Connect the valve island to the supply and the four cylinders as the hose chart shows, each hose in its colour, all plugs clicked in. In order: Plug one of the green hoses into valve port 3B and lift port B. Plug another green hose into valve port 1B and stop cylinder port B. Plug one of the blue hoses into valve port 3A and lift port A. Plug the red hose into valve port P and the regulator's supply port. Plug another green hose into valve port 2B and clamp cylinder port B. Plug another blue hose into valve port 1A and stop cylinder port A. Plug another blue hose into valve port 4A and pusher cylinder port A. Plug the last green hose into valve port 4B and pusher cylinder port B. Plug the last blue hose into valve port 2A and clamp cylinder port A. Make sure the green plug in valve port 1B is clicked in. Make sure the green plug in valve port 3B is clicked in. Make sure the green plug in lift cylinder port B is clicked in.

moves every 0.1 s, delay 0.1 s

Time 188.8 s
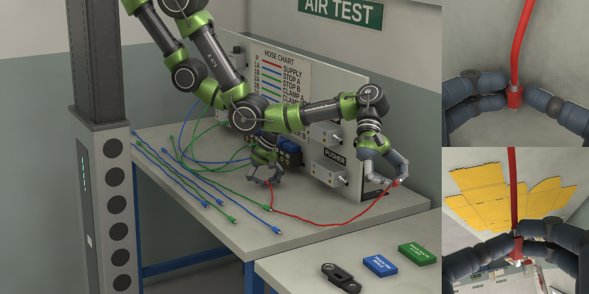C521 R608673623542573447586486549003t500491626i512510631m488512631e519646690 L538734765512599511403514479020t500519629i512482630m488482630e472642787

Lt500502500i500498500
hold
Lt500499500
hold
L498499500498500500500
L498499501494501499500
L498499501489502498500
L498498502485503497500
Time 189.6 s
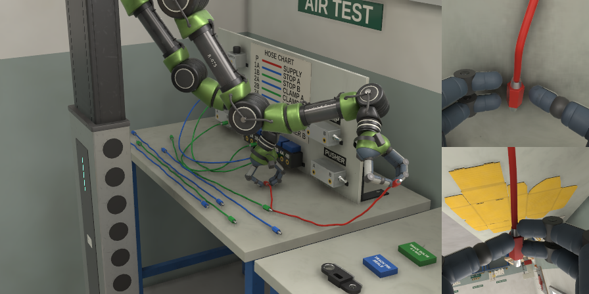C521 R608673622542573447586486549003t500491626i512510631m488512631e519646690 L538734764512599507403514479024t500521630i512480630m488480631e470644788

L498498502484502496500
L498498502485502497500
L498499501489501497500
hold
hold
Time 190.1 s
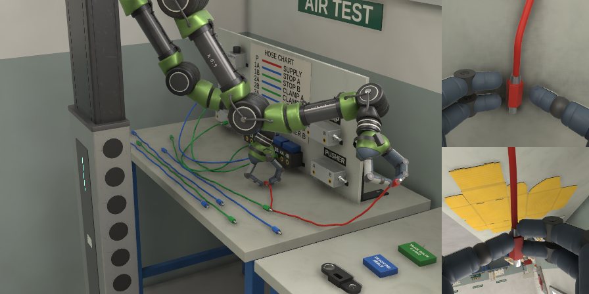C521 R608673623543573447586486549003t500491626i512510631m488512631e519646690 L538734764517598486403514479024t500521630i512480630m488480631e465648794

hold
hold
hold
L498499499500499500500
L499500498500498500500
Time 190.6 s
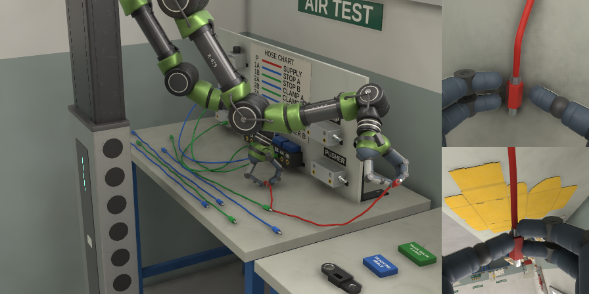C521 R608673623542573447586486549003t500491626i512510631m488512631e519646690 L538734764517597485403514479024t500521630i512480630m488480631e465648794

L499500498500498500500
hold
hold
hold
Lt500495500i500505500m500505500
hold
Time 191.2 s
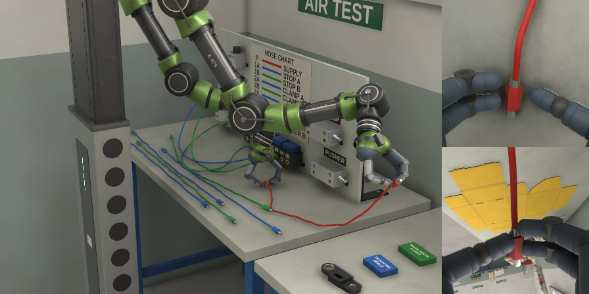C521 R608673623542573447586486549003t500491626i512510631m488512631e519646690 L538734764517597486404514477023t500520630i512480630m488480631e465648793

Lt500495500m500505500
Lt500495500i500505500m500505500
Lt500495500i500505500m500505500
Lt500495500i500505500m500505500
Lt500500499i500505500m500500499
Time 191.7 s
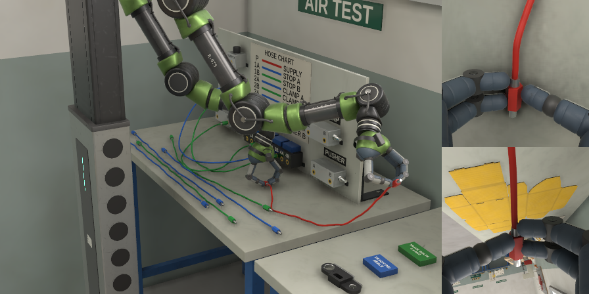C521 R608673623542573447586486549003t500491626i512510631m488512631e519646690 L538734764517597486404514477009t500513630i512487631m488486631e465648793

Lt500496497i500502499m500503498
Lt500489492i500507495m500509495
Lt500482487i500511492m500514492
Lt500483488i500512492m500514492
Li500513493m500514492
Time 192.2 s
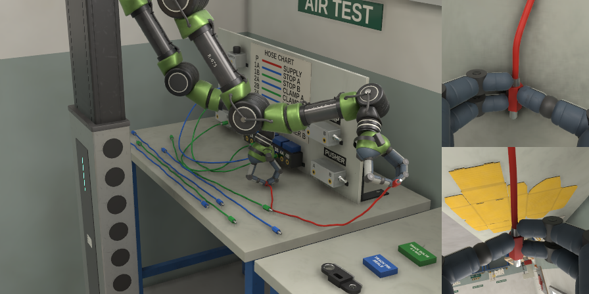C521 R608673623542573447586486549003t500491626i512510631m488512631e519646690 L538734764517597486404514477004t500509626i512489630m488487630e465648793

Li500513492
hold
Lt500486491m500515491
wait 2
L499493500
L498487500
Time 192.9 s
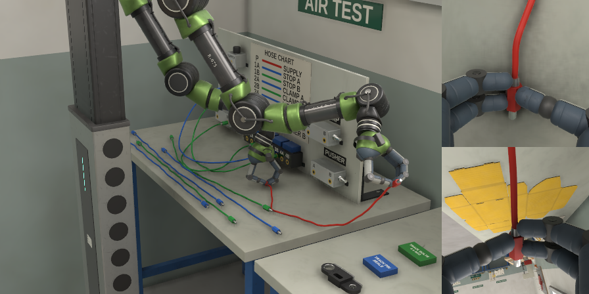C521 R608673623542573447586486549003t500491626i512510631m488512631e519646690 L538734764517597486404514477003t500509626i512489630m488487631e465648793

R498495500500499500500 L497478501501500500500
R496491500501498500500 L495472503502501500500
R494486501501496500500 L493462506503501497500
R492484502502495500500 L491456508504502494500
R492484504501495499500 L489458510503502491500
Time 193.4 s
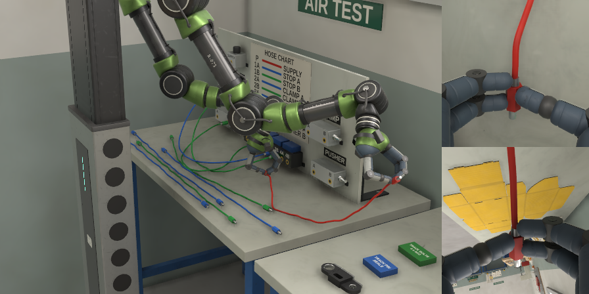C521 R607669623544574450584485552003t500491626i512510631m488512631e518646690 L536721765520597488404517479003t500509626i512489630m488487631e458651795

R492486504501495499500 L488465510502502488500
R492489505501496500500 L489471510501502487500
R492489505502496500500 L489472510501502485500
R490487509502494500500 L486466514503502483500
R487485512503492499500 L481460519505502481500
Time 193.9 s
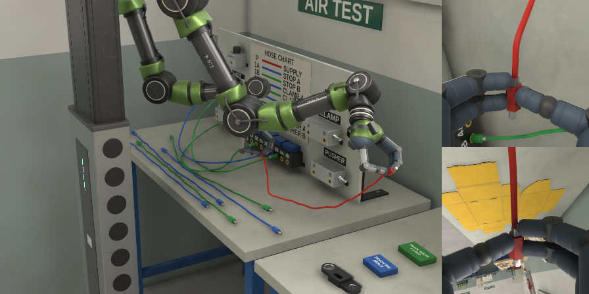C521 R604664625548575455580484558003t500491626i512510631m488512631e515648690 L532706770539592490409537482003t500509626i512489630m488487631e442656798

R482484517503490499500 L477456524507501481500
R479485521504488499500 L474457527508501482500
R477486526504487500500 L472461531509500483500
R476488530504487500500 L472465533511500485500
R474490534505486500500 L471470536512500488500
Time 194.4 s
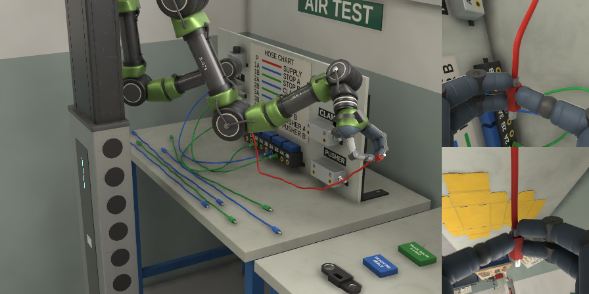C521 R596658635555577468569480570003t500491626i512510631m488512631e507652693 L522689782562579500422561490003t500509626i512489630m488487631e421659803

R472492538505486499500 L471474538514499491500
R470494543505486499500 L470479541515498493500
R468496547505486499500 L471483542515498495500
R467498550505486500500 L472489541515498497500
R467500553504487500500 L474494541515498500500
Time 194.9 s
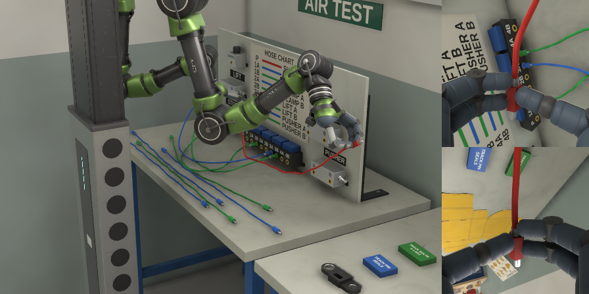C521 R584656654561578486553473581003t500491626i512510631m488512631e492657700 L510680799569570516428570503003t500509626i512489630m488487631e405657807

R467502554504488500500 L476500539514500502500
R468504555504489499500 L479504538513502504500
R470505556504489500500 L481507535512507508500
R472506556503489500500 L484509533512511512500
R476506555504487501500 L487511531510514514500
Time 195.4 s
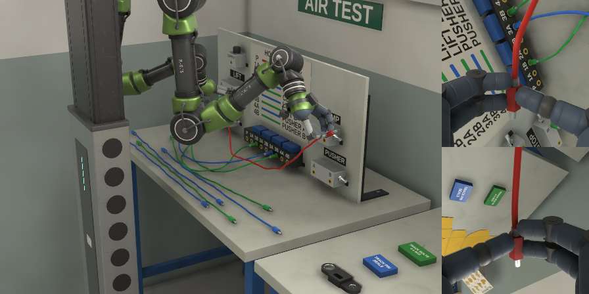C521 R571658678563578500538469587003t500491626i512510631m488512631e474659706 L501681815565572525424562520003t500509626i512489630m488487631e397656806

R479507552504485502500 L489513528508515515500
R484506543504486502500 L492512522506513513500
R487505534503488502500 L495510516504511511500
R490504527503489501500 L497508512503509509500
R491503526503489501500 L497508511502509509500
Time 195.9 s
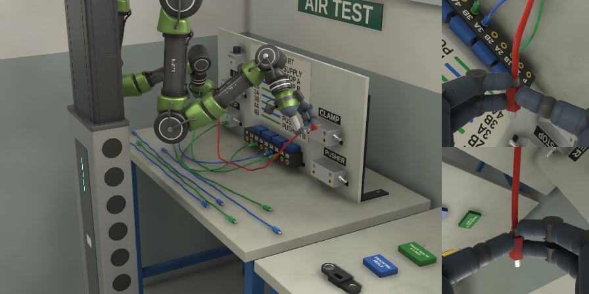C521 R564661697559579515522466591003t500491626i512510631m488512632e463658707 L498686825555581520420544540003t500509626i512489630m488487631e399656802

R488504532504487502500 L497510513501511512500
R486505540504484502500 L497513517501513515500
R484506546505482502500 L498515519500515516500
R484507547505481502500 L499517519498515517500
R483507547505481503500 L500518518496516517500
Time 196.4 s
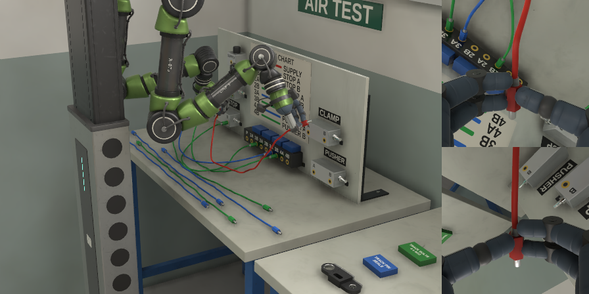C521 R558663714551579532502461592003t500491626i512510631m488512632e457657704 L497693832540591510422528556003t500509626i512489630m488487631e406658800

R482508546505481503500 L501519517495515516500
R480508545505481502500 L502519516494515514500
R478508544505480502500 L503520516494515511500
R475509543505480502500 L504520515495515508500
R474509543505481503500 L505521515495514505500
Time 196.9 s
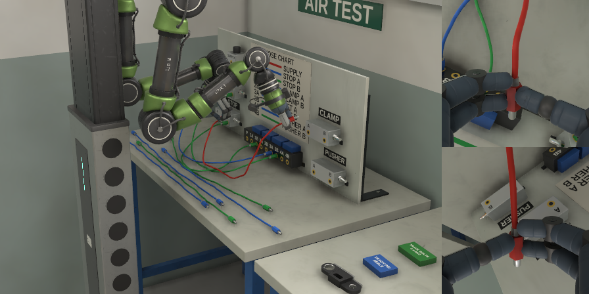C521 R548667736535578552475454585003t500491626i512510631m488512632e452656700 L498702839521598493434519573003t500509626i512489630m488487631e417659802

R473510543505481503500 L506522514496513503500
R474510544505481502500 L507522515496513502500
R474511544505481502500 L508523515496513501500
R474512545505482502500 L510523515496512501500
R473514546505482503500 L512524514497511501500
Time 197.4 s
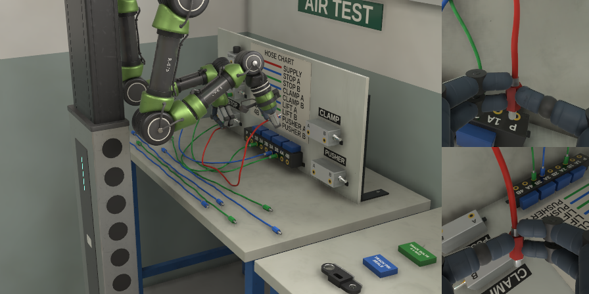C521 R538672754518576563457449574003t500491626i512510631m488512632e451655693 L501712845516597484447522582003t500509626i512489630m488487631e423659804

R473515546504483502500 L514525514497510501500
R473516548504484502500 L516526515498508501500
R475516548504485502500 L518525515498506501500
R479515544504487502500 L517522513
R484513536503490502500 L514518510
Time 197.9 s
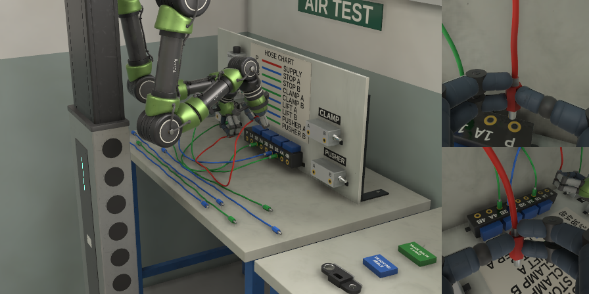C521 R526679775500572569442443559003t500491626i512510631m488512632e458656690 L509723851511597478456525586003t500509626i512489630m488487631e433658809

R490509525502493501500 L510512507
R493506515 L506507504
R496502507
hold
R499500500
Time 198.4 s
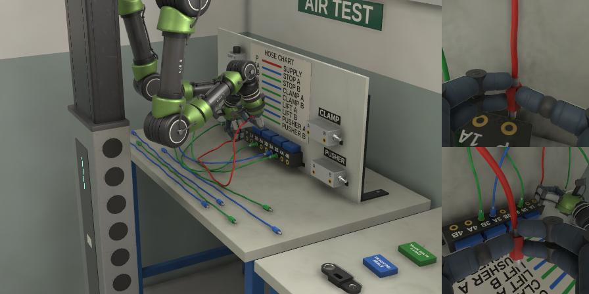C521 R524681782495571570440442555003t500491626i512510631m488512632e461657691 L511726853511597478456524587003t500509626i512489630m488487631e436657811

hold
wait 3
L500499499
R500500498
hold
L500500499
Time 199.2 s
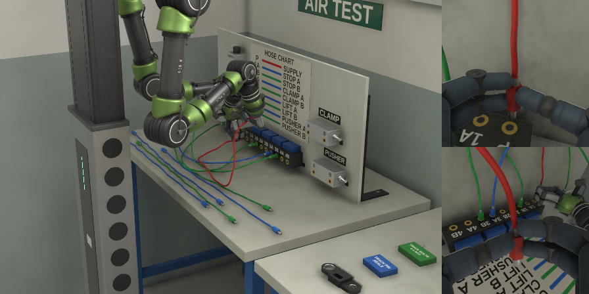C521 R524682782495571570439442554003t500491626i512510631m488512632e461657691 L512726853512597479456524587003t500509626i512489630m488487631e436657811

hold
hold
hold
L504499502499502502500
L508499504498503504500
L509499505
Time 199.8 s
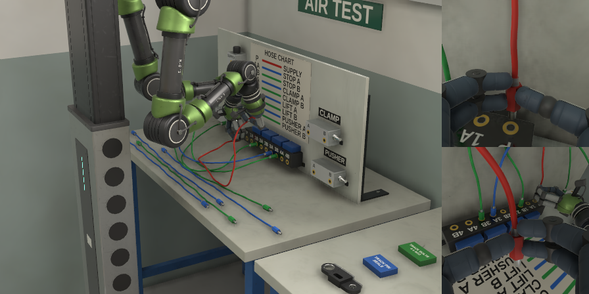C521 R524682782495571570440442555003t500491626i512510631m488512632e461657691 L513726853509597477457524587003t500509626i512489630m488487631e439657812

L507499504
L504499503
L503499502
L504499502
L505499502
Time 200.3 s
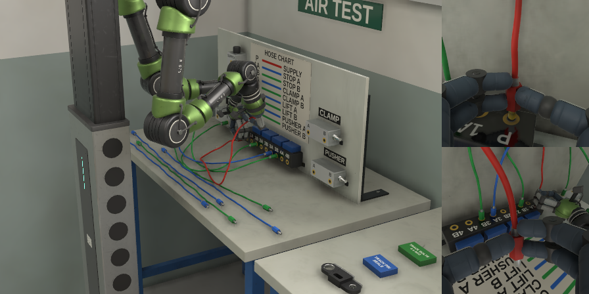C521 R524682782495571570440442555003t500491626i512510631m488512632e461657691 L516726855507597476458524587003t500509626i512489630m488487631e443656814

L506499503
L507499504
L508498505
L510497505
L510497506
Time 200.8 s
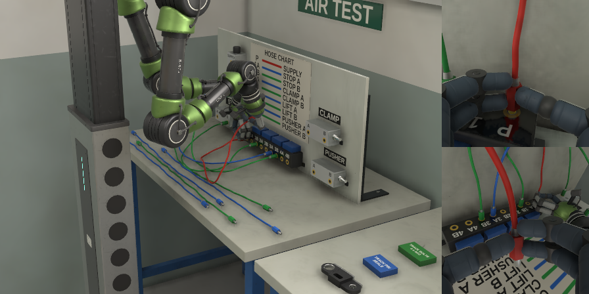C521 R524682782495571570439442554003t500491626i512510631m488512632e461657691 L518727856507597476458524587004t500508626i512489630m488487631e446655815

L511497506
L512497506
L512497506
hold
L507497504
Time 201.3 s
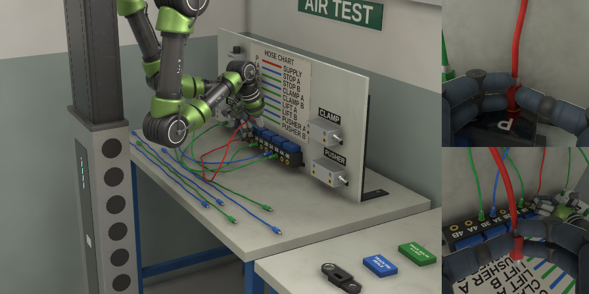C521 R523681782495571570439442554003t500491626i512510631m488512632e461657691 L519727857507597476458524587004t500508626i512488631m488487631e448654816

L503497502
L499498500
L497498499
L496499498
hold
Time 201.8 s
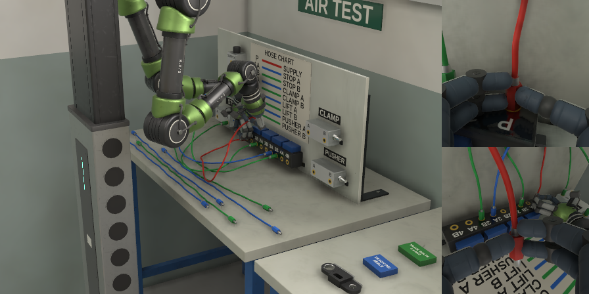C521 R524682782495571570440442555003t500491626i512510631m488512632e461657691 L519727857508597477458524587004t500508626i512489631m488487631e446655816

hold
hold
hold
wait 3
R498499499
hold
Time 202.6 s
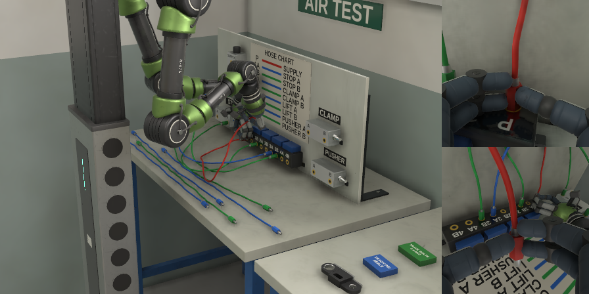C521 R524682782495571570440442555003t500491626i512510631m488512632e460657691 L519727857508597477458524587004t500509626i512489631m488487631e446655816

hold
R498499499
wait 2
L497499499t500488492i500512493m500514492
Lt500497497i500504496m500506495
Lt500508502i500495499m500497498
L496498499t500512503i500492500m500493499
R498498502 L495496499t500514504i500490501m500493500
R496495505 L493493499t500509503i500494501
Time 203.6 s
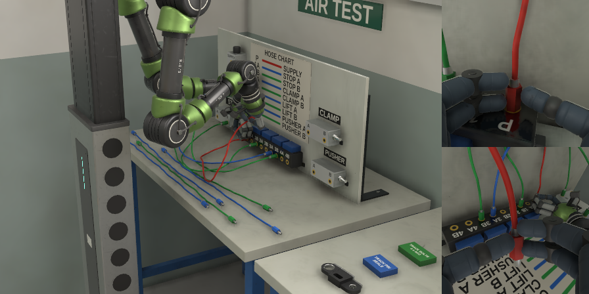C521 R523681782495571570440442554003t500491626i512510631m488512632e460657691 L518726857508597477458524587019t500518629i512483630m488482630e445655815

R493490510500500501500 L487486497t500503501
R490485516500500502500 L478478495
R485479525499500503500 L465471494
R480475534499499504500 L453467493501499501500m500501500
R476473541499499505500 L446464494502497502500t500499500
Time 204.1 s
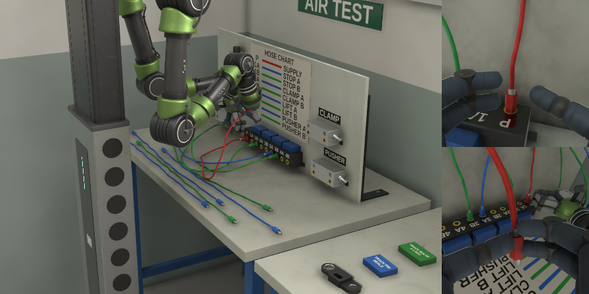C521 R519675790493572569441441555003t500491626i512510631m488512632e467658696 L508717855508597477457524587025t500522630i512480631m488480631e435658811

R475473546499499506500 L445462496503495503500
R474475549498499507500 L445461499503493503500
R475477551498499508500 L445461502504492503500
R475480552501499507500 L446462505504491504500
R475482552503499506500 L445463508505491504500
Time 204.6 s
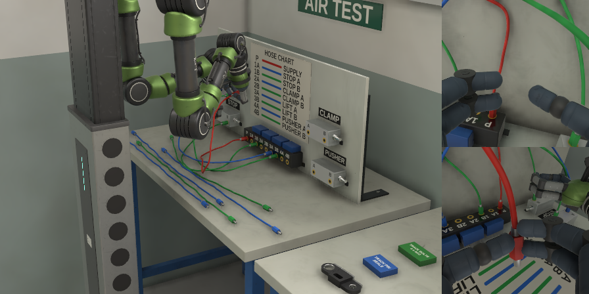C521 R507664814484571568447436555003t500491626i512510631m488512632e478658716 L482699855506599484447517583023t500521630i512480631m488481631e420659802

R475484553504499506500 L445464511505490504500
R476485553504499506500 L445465514506490504500
R478487554503499507500 L446468519506490505500t500501500
R479489555501499508500 L447472524506490505500
R481491556499499508500 L449477531506490505500
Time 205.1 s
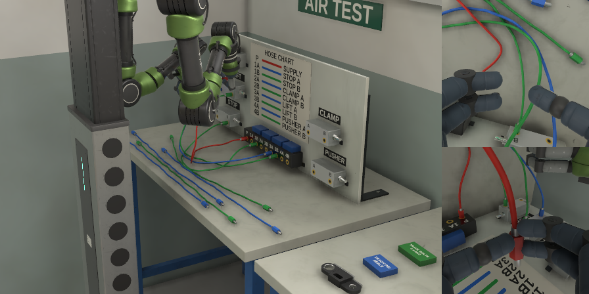C521 R497658838477567570453429552003t500491626i512510631m488512632e482654735 L458685863502600493435507575024t500521630i512480631m488481631e414658796

R483492557498499508500 L450481536506490505500
R484493558496499508500 L452486541506490505500
R487494558494500508500 L453491544506490504500m500499500
R490495558493500507500 L456497548506491504500
R495496557493500506500 L458503550506492504500
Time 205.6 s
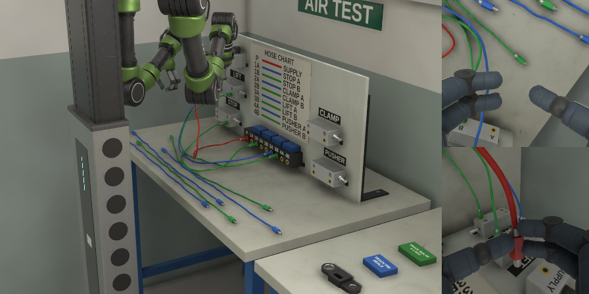C521 R491657861469569565461428557003t500491626i512510631m488512632e485642758 L440681880498600499425499566024t500521630i512480631m488480631e419659798

R502498551495500504500 L462509551506493504500
R508499543 L466514549505494503500
R512500531 L474518540504496502500
R513499520 L482520529
R511499510 L490517517502499501500
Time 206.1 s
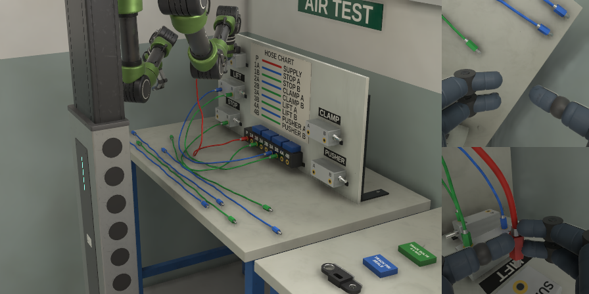C521 R494657880466571562463429560003t500491626i512510631m488512632e489628774 L426688900494600504420492560024t500521630i512480631m488480631e422659807

R508499504 L495512508
L498506502
hold
hold
hold
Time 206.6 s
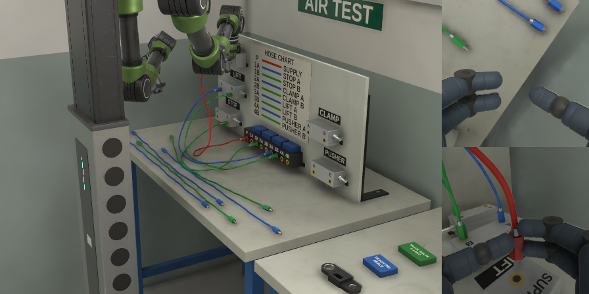C521 R496656881466571562463429560003t500491626i512510631m488512632e490627775 L425690902493600505420491559024t500521630i512480631m488480631e422659807

hold
hold
R500499498
R501499497 L500499498
hold
hold
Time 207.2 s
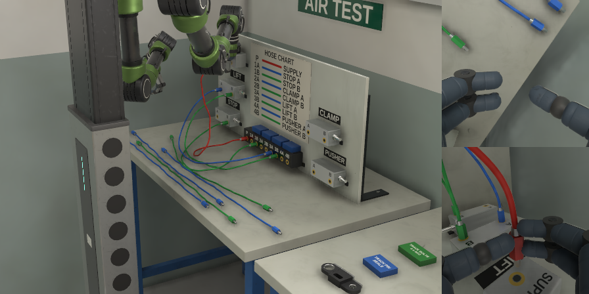C521 R496657881466571562463429560003t500491626i512510631m488512632e490627775 L425690902493600505420491559024t500521630i512480631m488480631e422659807

hold
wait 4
R504499500501500498500
R508499501502500497500
R509499502
R507499502
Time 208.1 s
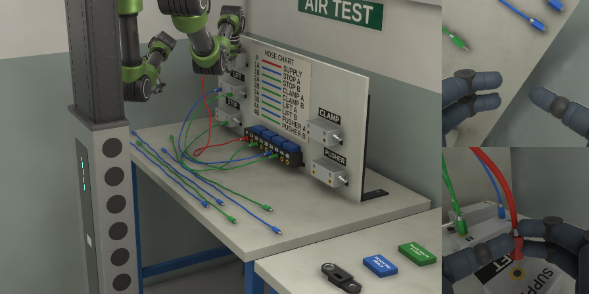C521 R499657882468571563461429559003t500491626i512510631m488512632e490627775 L425690902493600505420491559024t500521630i512480631m488480631e422659807

R505499501
R504499501
R504499501
R505499501
R506498502
